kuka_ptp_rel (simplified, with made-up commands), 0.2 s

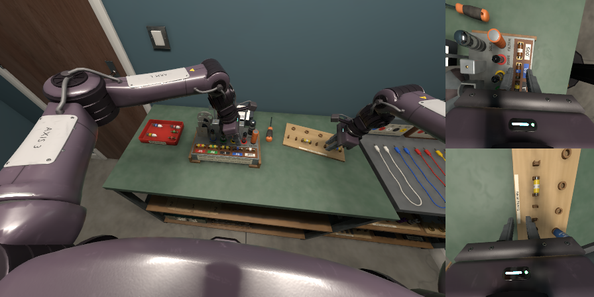R joints 95 54 -110 64 -66 15 25, 595 -427 81, 16 12 -98, 96 -23 13, 25. L joints 95 21 -97 82 -67 14 65, 535 -17 139, 0 -35 -94, -100 -1 0, 27. Torso joints 727. Base. Camera 131 5 610, 60 7 -80, 11 -99 0

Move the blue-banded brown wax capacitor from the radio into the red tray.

R: PTP_REL {A1 -1.69, A2 -5.05, A3 -2.09, A4 -14.69, A5 0.34, A6 5.64, A7 -7.26}
L: PTP_REL {A1 -0.43, A2 -0.55, A3 -0.36, A4 -0.55, A5 0.26, A6 -0.44, A7 -0.11}
